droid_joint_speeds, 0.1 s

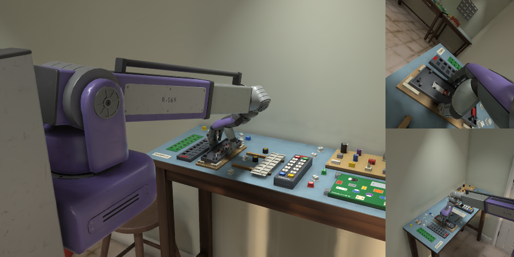R joints 6 76 181 43 -82 -105, 681 62 32, 4 9 -100, -1 100 9, 53, tips 14 12 123, 21 80 123, 4 80 123, -12 81 120, -27 76 107. Torso joints 681. Base. Camera -411 -571 559, 78 53 -34, 55 -83 -3

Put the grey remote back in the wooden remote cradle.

[0.01, -0.01, 0.018, 0.02, -0.07, 0.05, 0.59, 0.000, 0.000, 0.000, 0.000, 0.000, 0.000, 0.000, 0.000, 0.000, 0.000, 0.000, 0.000, 0.000, 0.000, 0.000, 0.000, 0.000, 0.000, 0.00]
